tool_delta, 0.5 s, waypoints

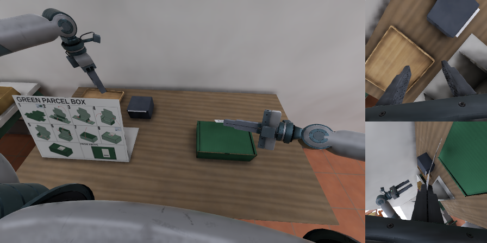R 176 446 313, -84 32 44, -4 76 -64, 0. L -399 439 522, 0 100 0, 66 0 -75, 69. Base. Head 9 54. Camera 641, 0 81 58, 100 0 0

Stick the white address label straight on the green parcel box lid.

R524519458500500500501 B500500500 E500500
